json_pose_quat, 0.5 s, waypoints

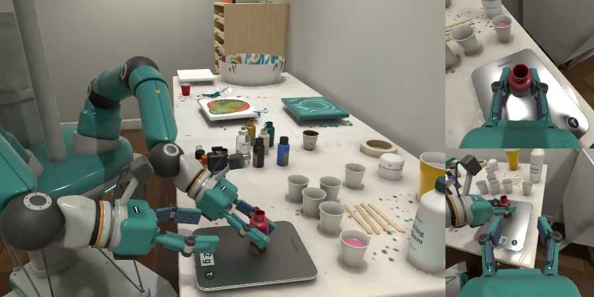R 750 -126 138, 47 82 -34, 87 -50 0, 64. L 782 16 60, 84 22 -50, 26 -97 0, 33. Camera 1044 -456 473, -55 73 -41, 80 60 -1
{"right": {"position": [0.750, -0.126, 0.138], "rotation": [0.289, -0.709, -0.409, -0.496], "gripper": 0.064}, "left": {"position": [0.782, 0.016, 0.060], "rotation": [0.066, -0.858, -0.111, -0.496], "gripper": 0.033}}

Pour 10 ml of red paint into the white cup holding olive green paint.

{"right": {"position": [0.751, -0.126, 0.138]}, "left": {"position": [0.782, 0.016, 0.058], "rotation": [0.065, -0.859, -0.110, -0.495], "gripper": 0.060}}
